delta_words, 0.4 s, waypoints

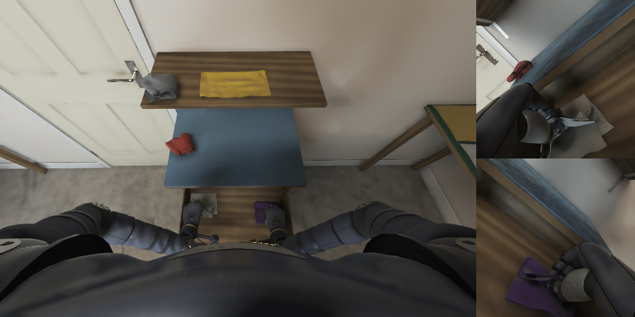R 137 865 175, 0 95 32, -1 -32 95, 0, tips 15 42 124, 21 59 125, 4 54 126, -12 50 122, -28 51 109. L -172 861 200, 0 93 38, 0 38 -93, 0, tips 15 -40 125, 23 -52 126, 4 -51 126, -13 -47 122, -27 -48 109. Base. Head 0 62. Camera 1601, 0 88 47, 100 0 0

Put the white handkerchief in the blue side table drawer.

R right 1 down 16 near 10 tipaway 3t501515494i500492497m501494497r500500500l500500500 L left 1 down 14 near 5 tipaway 3t501482493i497513495m501506497r500500500l500499500 B500500500
